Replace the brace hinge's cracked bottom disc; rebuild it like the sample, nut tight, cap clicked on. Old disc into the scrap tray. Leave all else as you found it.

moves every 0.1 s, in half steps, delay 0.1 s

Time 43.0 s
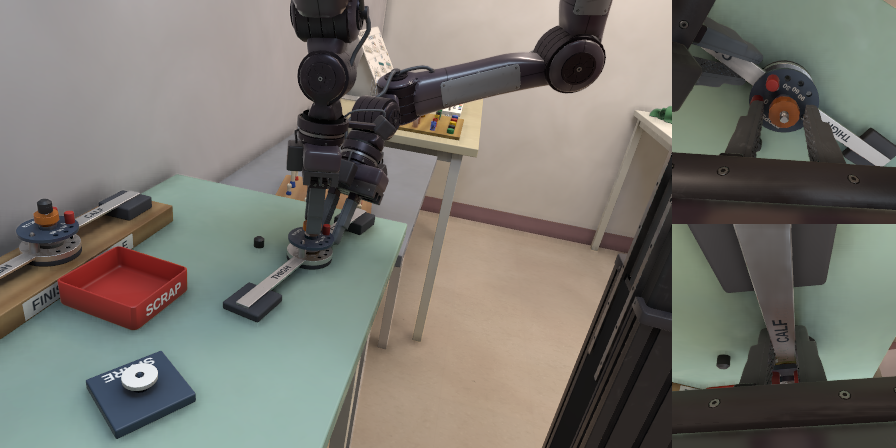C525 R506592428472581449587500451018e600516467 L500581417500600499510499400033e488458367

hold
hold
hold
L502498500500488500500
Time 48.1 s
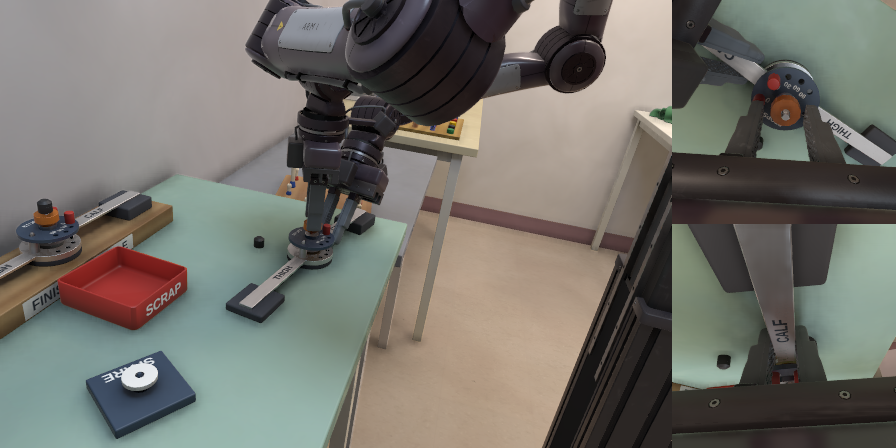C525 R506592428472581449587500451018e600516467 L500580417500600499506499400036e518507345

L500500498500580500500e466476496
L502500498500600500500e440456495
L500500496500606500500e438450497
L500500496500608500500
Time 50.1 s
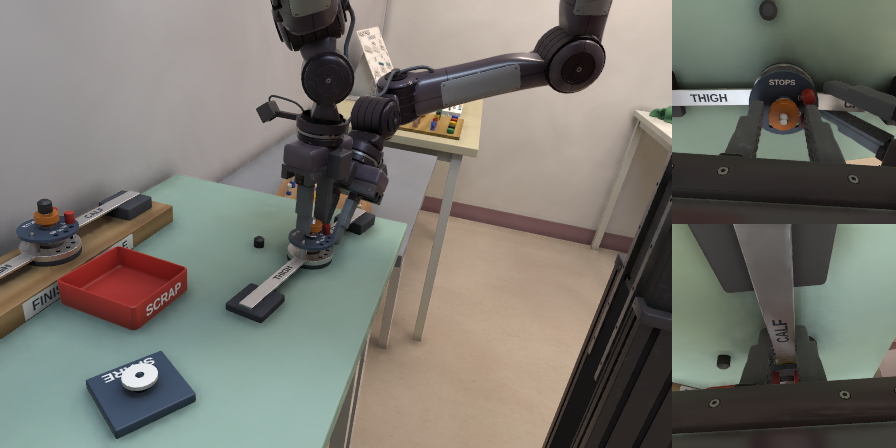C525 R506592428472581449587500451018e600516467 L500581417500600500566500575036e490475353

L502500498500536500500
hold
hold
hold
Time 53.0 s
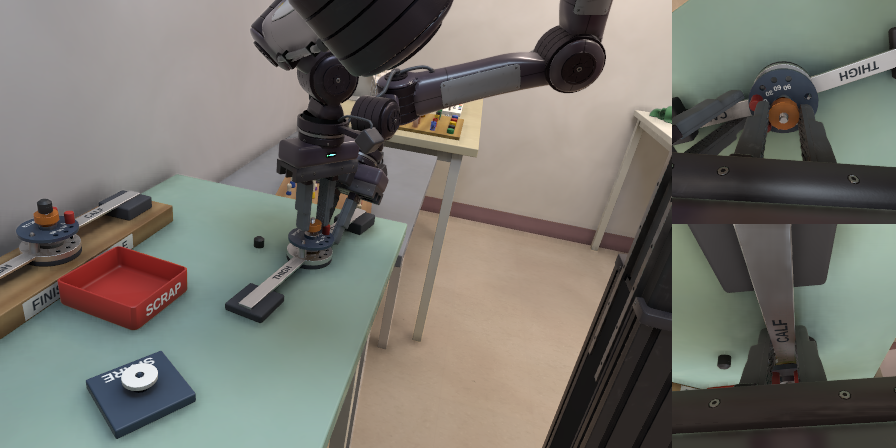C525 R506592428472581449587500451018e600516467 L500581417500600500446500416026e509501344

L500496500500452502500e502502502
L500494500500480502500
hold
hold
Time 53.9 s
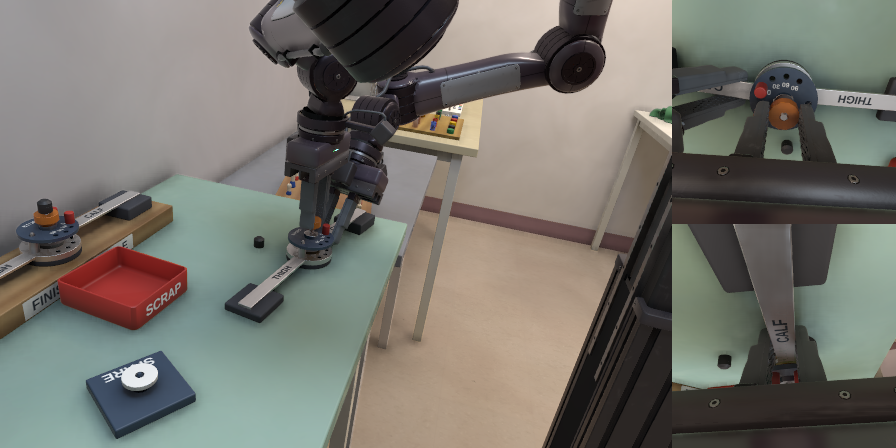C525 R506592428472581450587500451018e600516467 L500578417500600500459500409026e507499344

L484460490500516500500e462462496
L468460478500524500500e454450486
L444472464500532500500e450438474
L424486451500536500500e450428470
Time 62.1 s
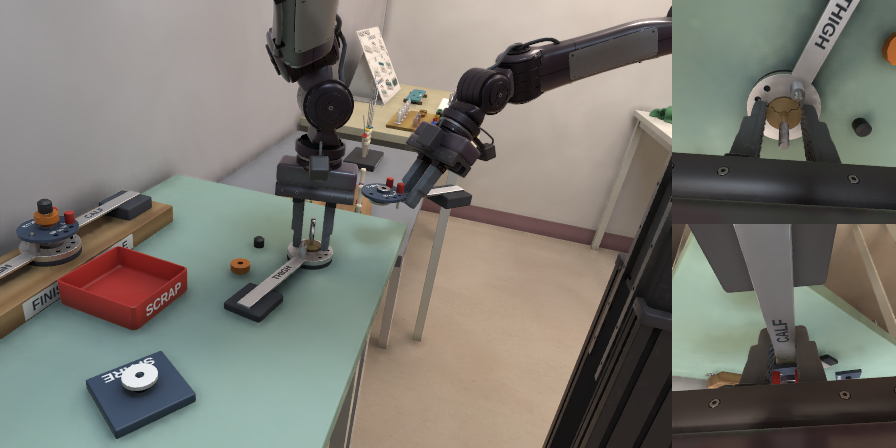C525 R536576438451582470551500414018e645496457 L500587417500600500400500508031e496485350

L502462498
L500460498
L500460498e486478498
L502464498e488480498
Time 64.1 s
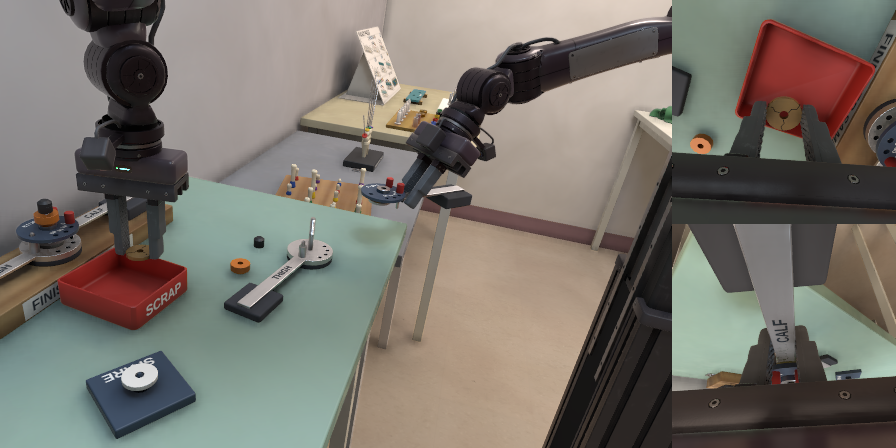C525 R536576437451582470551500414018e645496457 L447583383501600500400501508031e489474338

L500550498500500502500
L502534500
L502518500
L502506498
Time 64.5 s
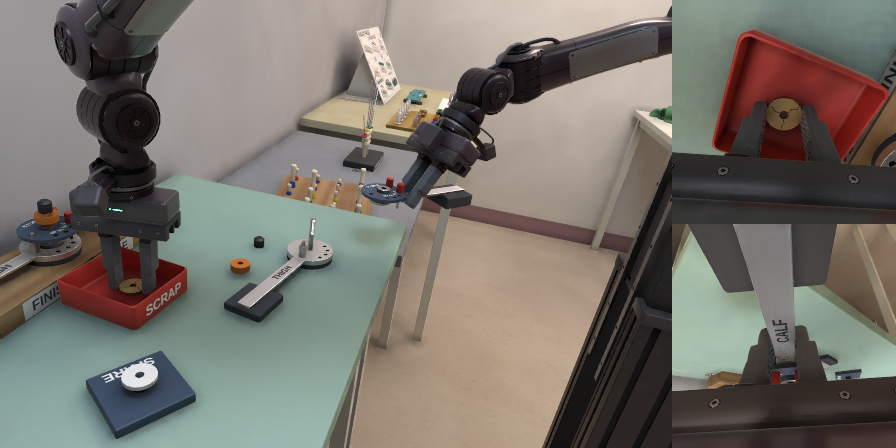C525 R536576438451582470551500414018e645496457 L446592382500600500400500508031e491479343

hold
hold
hold
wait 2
L502498502
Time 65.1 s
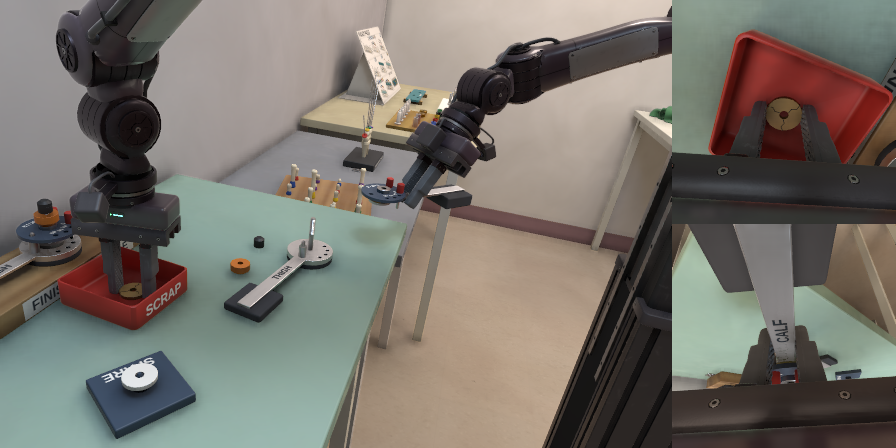C525 R536576438451582470551500414018e645496457 L446593382500600500400500508031e491479343

hold
hold
hold
L504498498500500500521
hold
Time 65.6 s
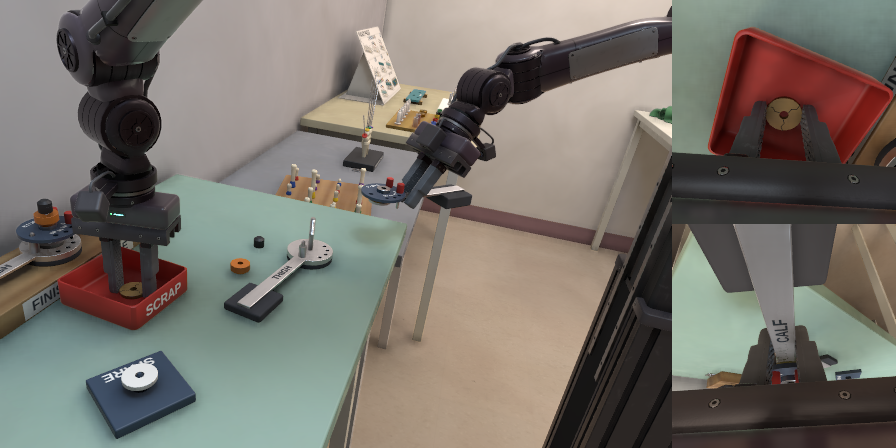C525 R536576438451582470551500414018e645496457 L446593382500600500400500508031e492479343

hold
hold
hold
hold
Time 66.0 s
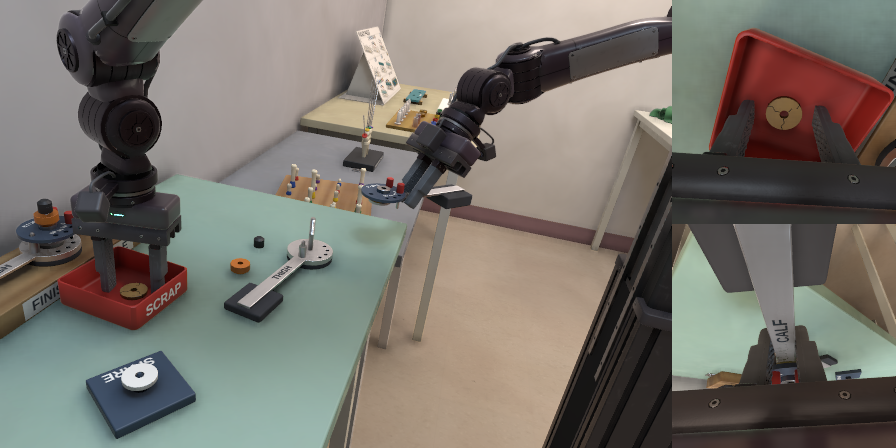C525 R536576438451582470551500414018e645496457 L446593382500600500400500508052e492479343

L502494500
L502486500
L502474498
L504462496
L506454486
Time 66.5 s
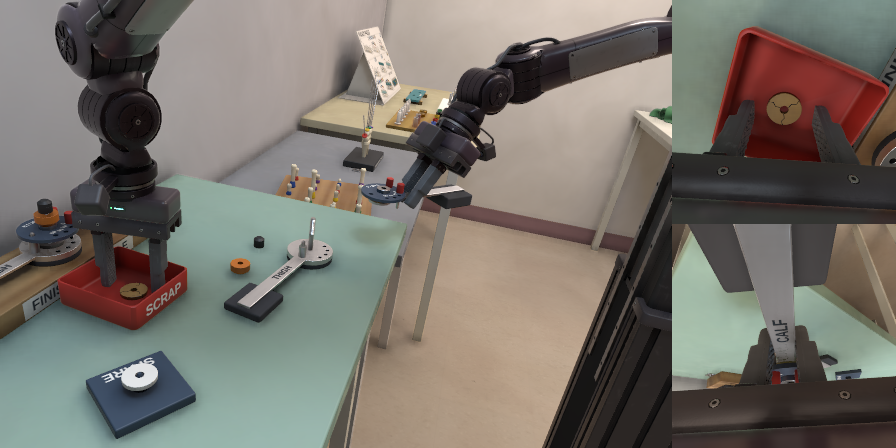C525 R536576438451582470551500414018e645496457 L446588382500600500400500508052e490476339

L512450472
L520458452
L529470432
L537484414e517476414
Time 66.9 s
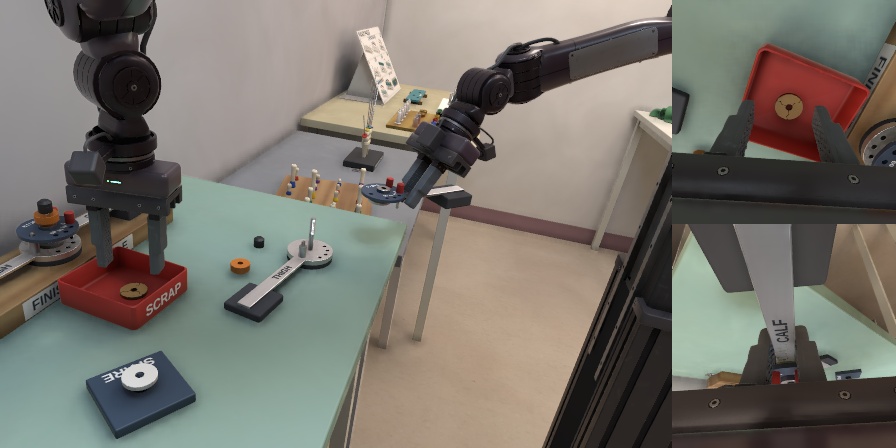C525 R536576438451582470551500414018e645496457 L449580375500600500400500508052e491471324

L543494400e525478412
L543500398e533480416
L541504406
L535508420
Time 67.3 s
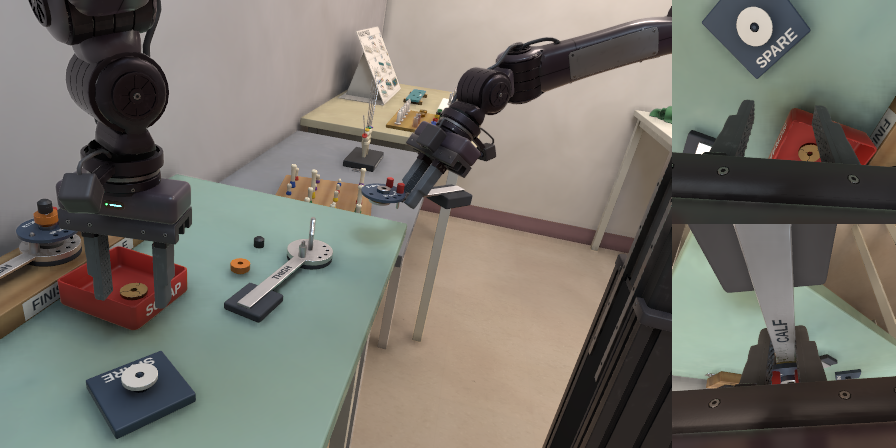C525 R536576437451582470551500414018e645496457 L459579351500600500400500508052e498466305

L529512438
L518512462
L510510480
L504506494
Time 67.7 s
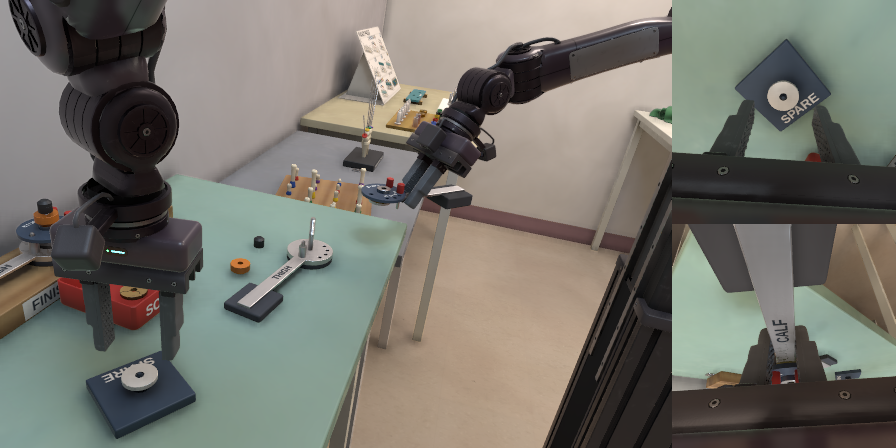C525 R536576437451582470551500414018e645496457 L463582342500600500400500508052e502465299

hold
hold
hold
L502502502
L502506502
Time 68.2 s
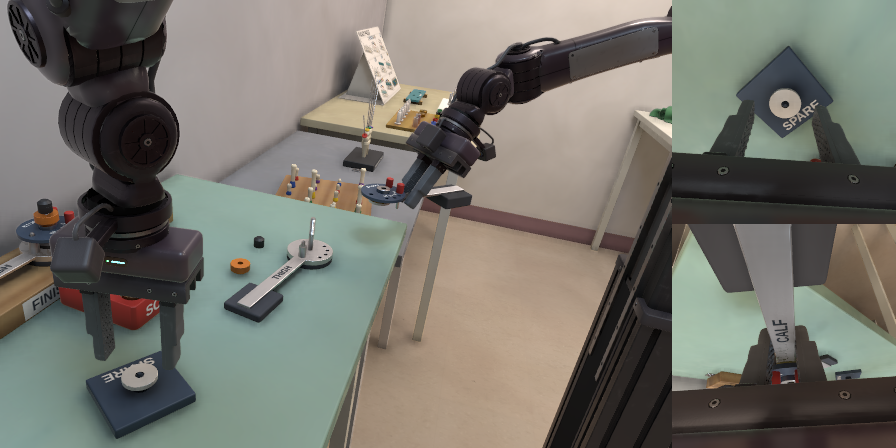C525 R536576437451582470551500414018e645496457 L463582341500600500400500508052e502465299

L502514502
L500518504
L500520504
L500518502
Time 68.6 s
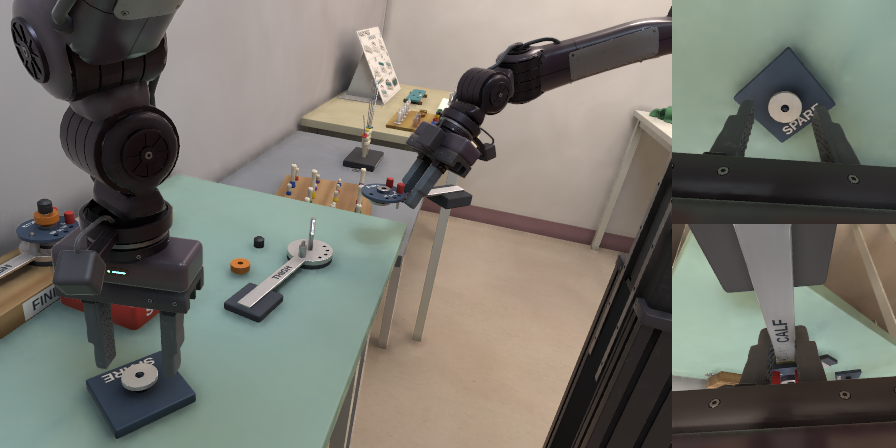C525 R536576437451582470551500414018e645496457 L463586342500600500400500508052e501468301

L502512502
L504506502
hold
hold
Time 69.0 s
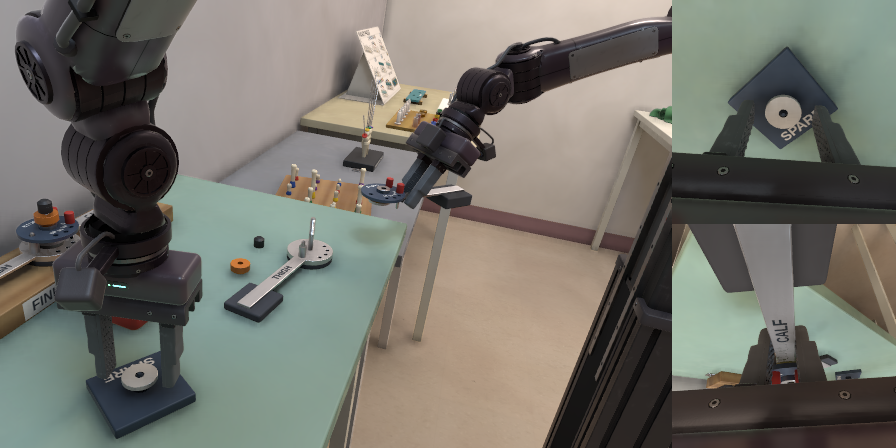C525 R536576437451582470551500414018e645496457 L463589342500600500400500508052e501469302

hold
L500498500500500500460
L500498500500500500460
L502498500500500500460
hold
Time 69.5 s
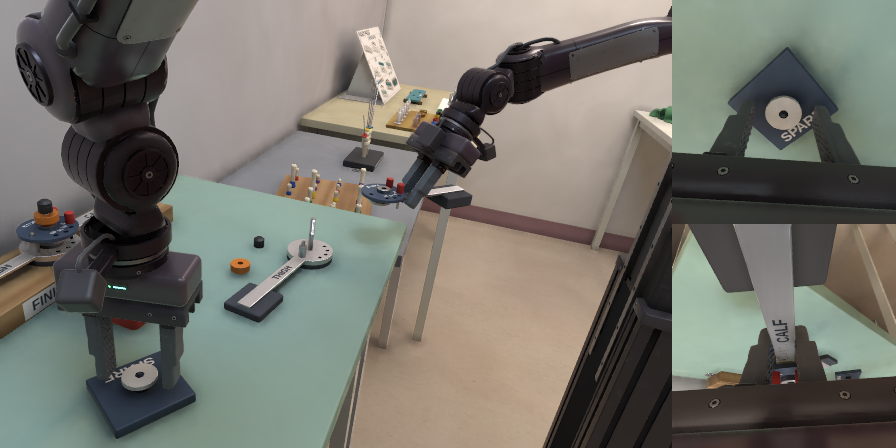C525 R536576437451582470551500414018e645496457 L463589342500600500400500508045e501469302

L502498500500500500462
hold
L502496502
L502492502
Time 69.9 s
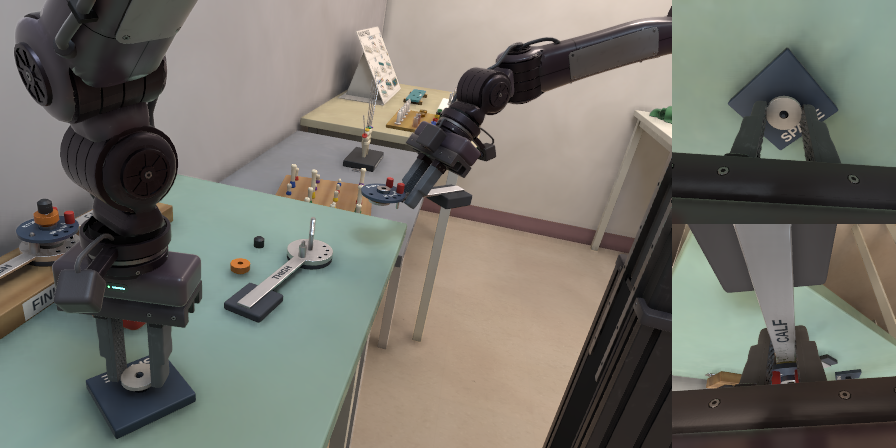C525 R536576437451582470551500414018e645496457 L463589342500600500400500508031e501469302

L502482500
L504470500
L506458506
L510450516
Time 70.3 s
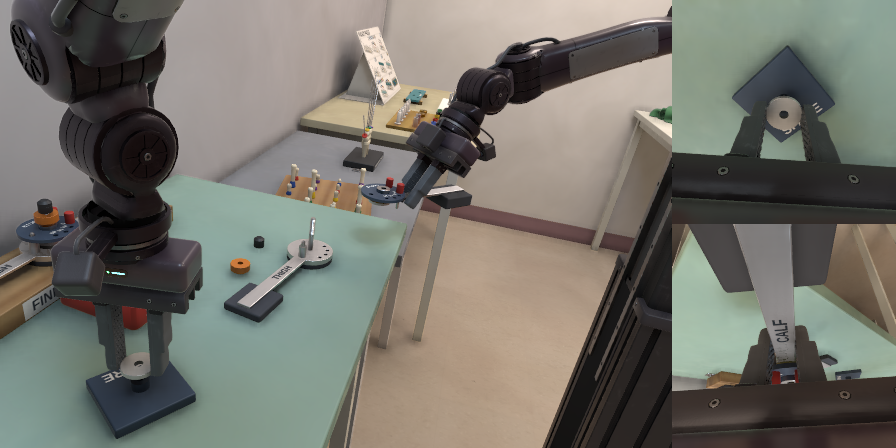C525 R536576437451582470551500414018e645496457 L463581342500600500400500508031e502466299

L518452534
L530464554e488490510
L539476574
L547490590
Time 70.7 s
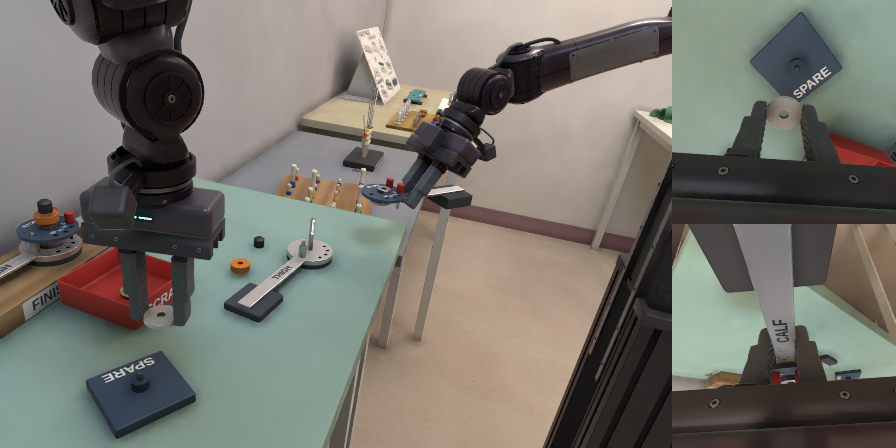C525 R536576437451582470551500414018e645496457 L468575353500600500400500508031e500464300

L553498600
L553500602
L553498602
L555498602e473524576
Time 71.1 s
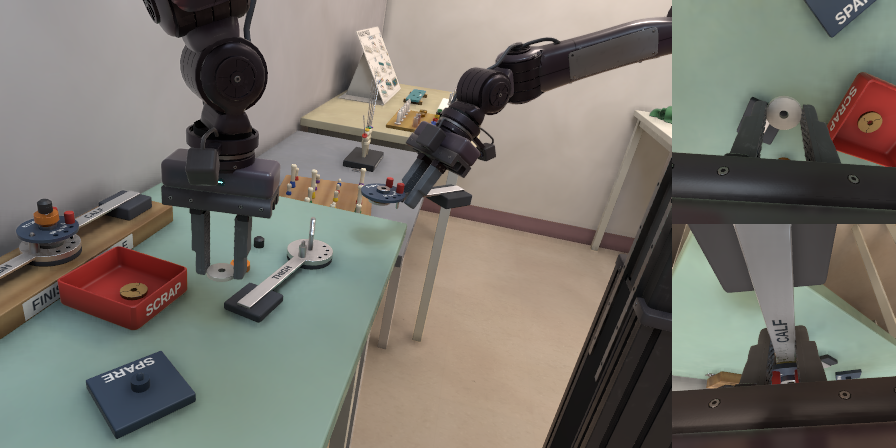C525 R536576437451582470551500414018e645496457 L481575378500600500400500508031e495470312

L553498600
L553498600
L553500600
L553500600
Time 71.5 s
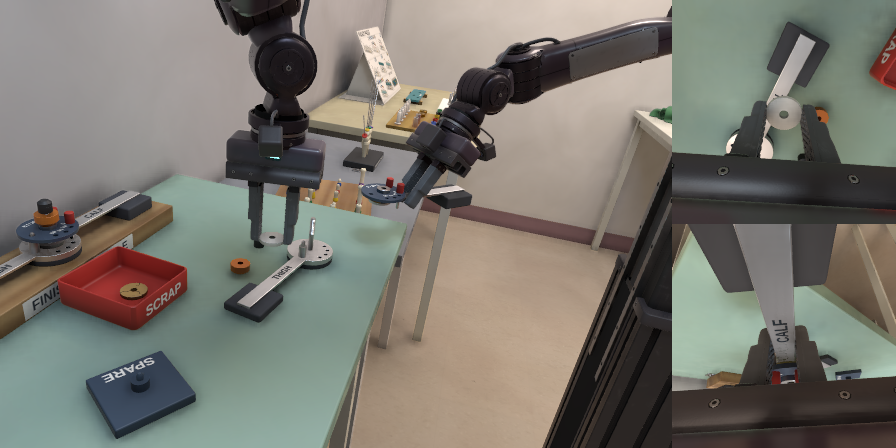C525 R536576438451582470551500414018e645496457 L492575400500600500400500508031e491476330

L549500590
L541500576
L530502556e504508558
L520502532
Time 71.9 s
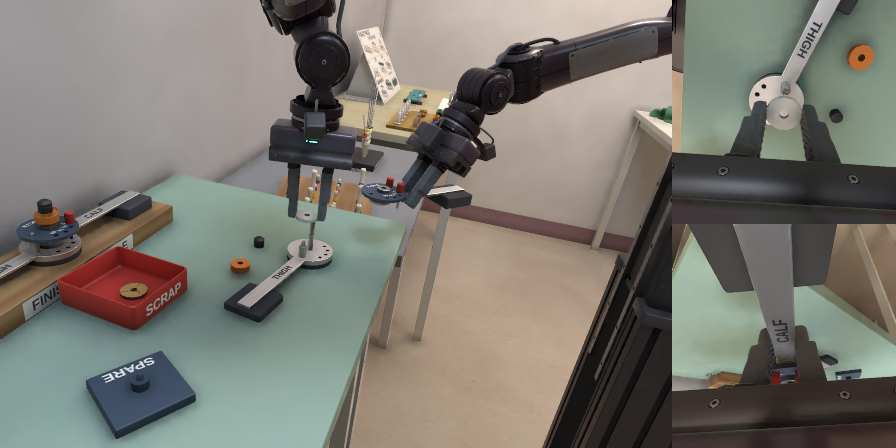C525 R536576438451582470551500414018e645496457 L500575416500600500400500508031e492480346

L510500514
hold
L500500498
hold
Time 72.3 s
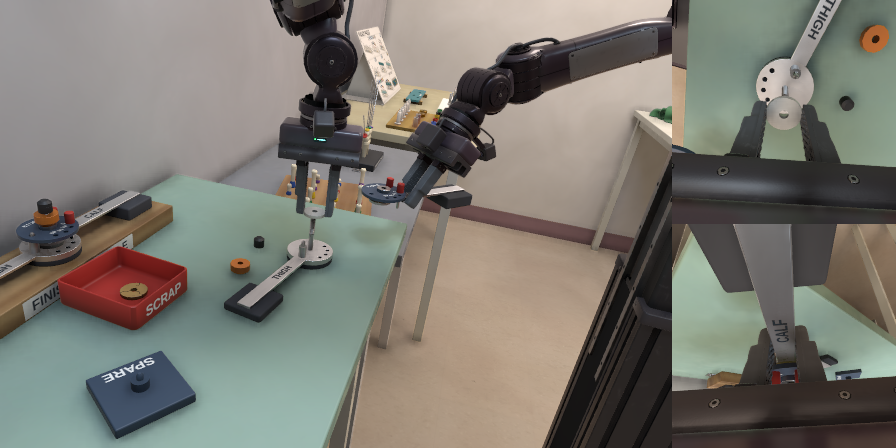C525 R536576438451582470551500414018e645496457 L501575417500600500400500508031e492480349

hold
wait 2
L502500496
hold
hold
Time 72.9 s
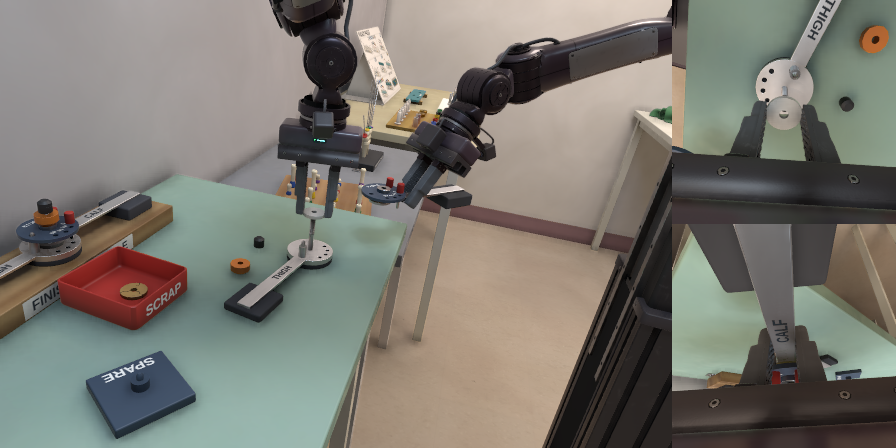C525 R536576438451582470551500414018e645496457 L501576417500600500400500508031e492480348

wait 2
L500500498
L500504498
L500508498
L502512500
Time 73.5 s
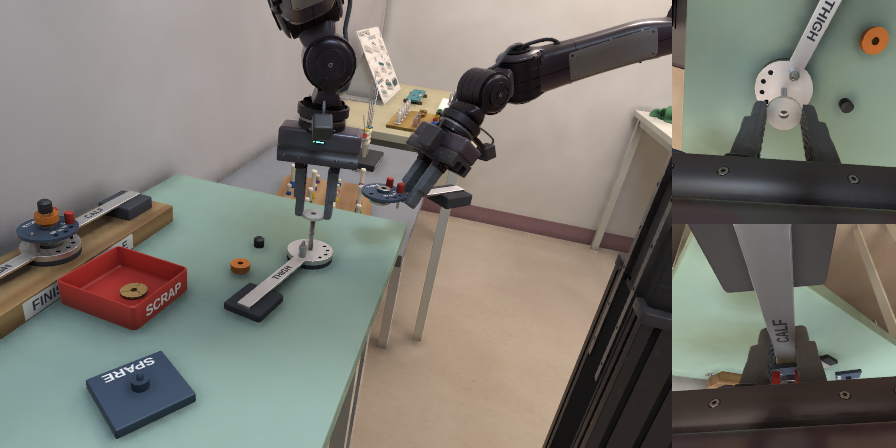C525 R536576438451582470551500414018e645496457 L500577417500600500400500508031e493481348

L502516498
L502524498
L502532498
L500536498
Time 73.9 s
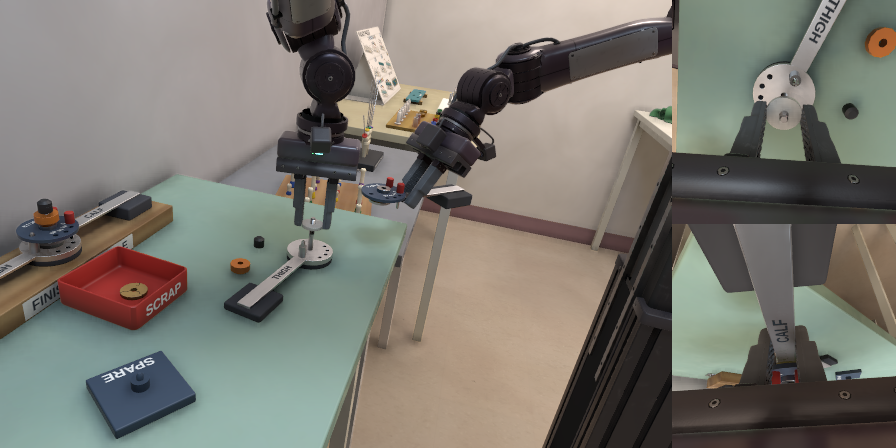C525 R536576438451582470551500414018e645496457 L500582417500600500400500508031e494483349

L502536498
L502530498
L500522498500500502500
L502514498
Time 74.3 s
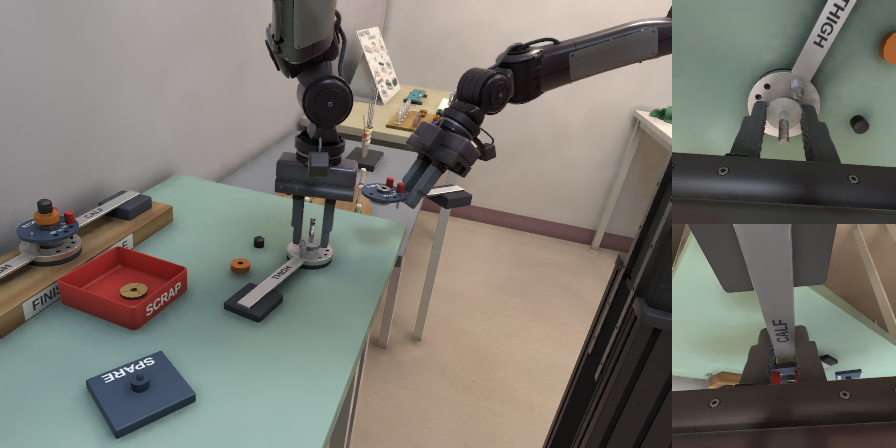C525 R536576438451582470551500414018e645496457 L500589417500600500400500508031e496486351

L502508500
hold
hold
L502500498500500500540
L502500498500500500540
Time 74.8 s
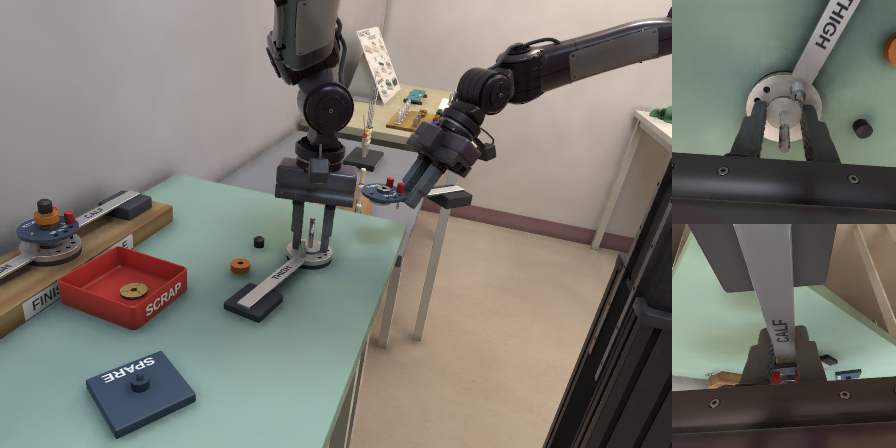C525 R536576438451582470551500414018e645496457 L500590417500600499400500508031e496486351

L502500498500500500540
L500500498502500500540
L500498498502500500540
L502498498500500500534
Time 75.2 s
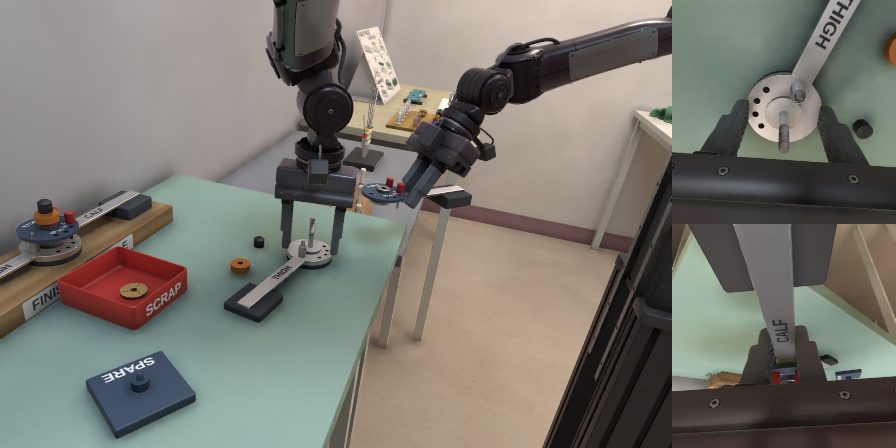C525 R536576438451582470551500414018e645496457 L500590417500600500400500508071e496486351

hold
hold
hold
hold
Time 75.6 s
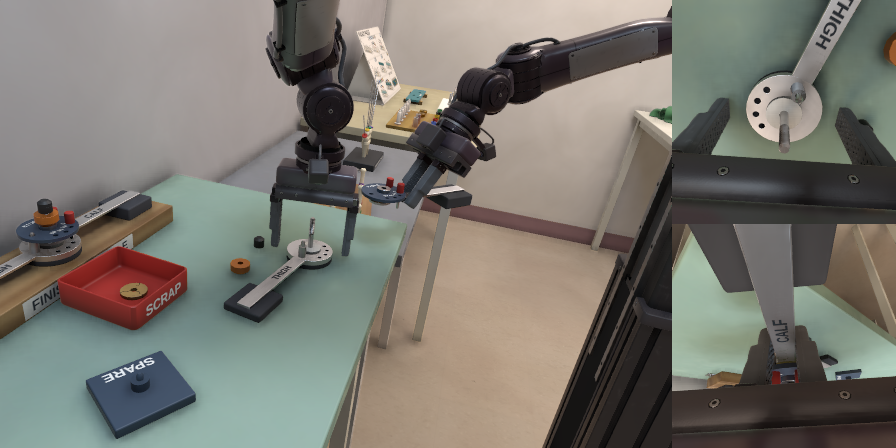C525 R536576438451582470551500414018e645496457 L500590417500600500400500508096e496486351

hold
L500494498
L500486498
L502472498500496500500
L502460498500490500500
L500444494500482500500e486480486
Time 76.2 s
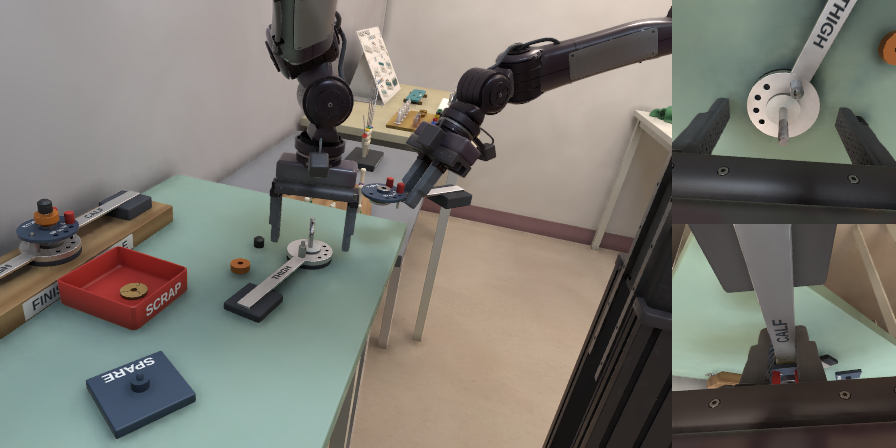C525 R536576438451582470551500414018e645496457 L500586417500600500400500505096e495485350

L500432494500474500500e484476484
R500498498 L500426494500468500500e484474486
R496498496500498500500 L500430494500462500500e480464492
R492498496500494500500 L500444494500462500500e476454500
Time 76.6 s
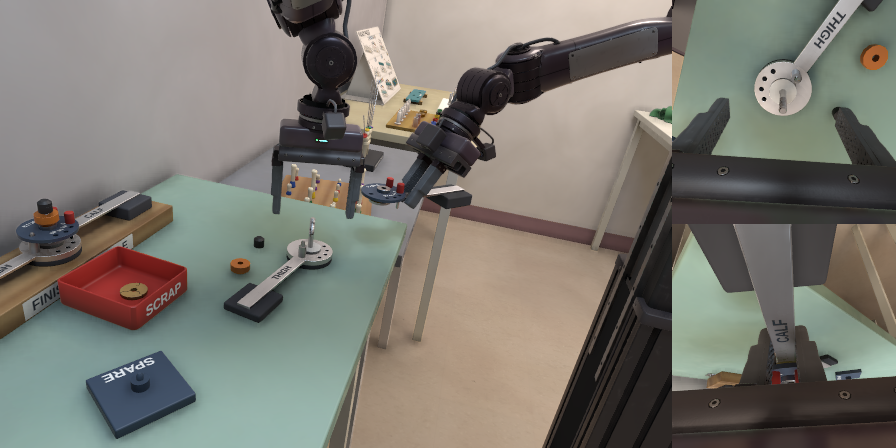C525 R536576438451582470552500414018e644496457 L500571416500600500401500484096e491478346

R490498496500492500500 L500462494500462500500e478454506
R484498494500490500500 L500480496500462500500e484462510
R478500490500488500500 L502492498500462500500e490470512
R474500490502486500500 L502498500500464500500e496486508
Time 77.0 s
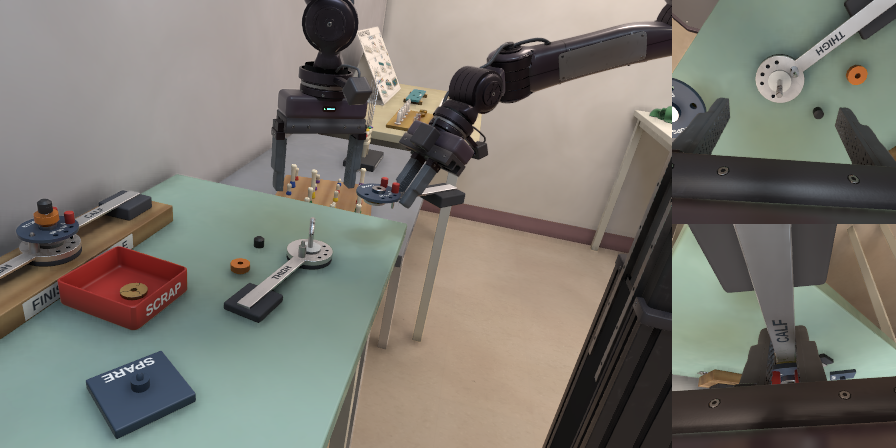C525 R533576436453582467557500418018e640500460 L500564415499600500410499456096e487470348

R472498490502484500500 L502498498500470500500
R470498490500484500500 L502500498500478500500
R468498488500484500500 L502500498500486500500
R468498488500484500500
